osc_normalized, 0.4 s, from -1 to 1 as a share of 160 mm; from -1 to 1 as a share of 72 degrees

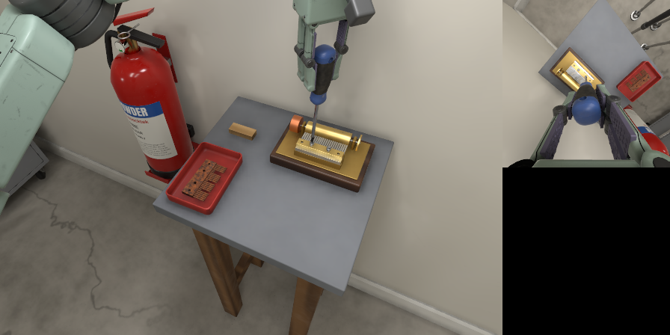R 564 -459 231, 0 0 -100, -37 93 0, 32. Base. Camera 116 -397 547, 62 8 -78, 7 -100 -5

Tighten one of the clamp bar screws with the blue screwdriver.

[-0.016, 0.003, 0.001, 0.001, 0.000, 0.716, 0.61, 0.000, 0.000, 0.000]
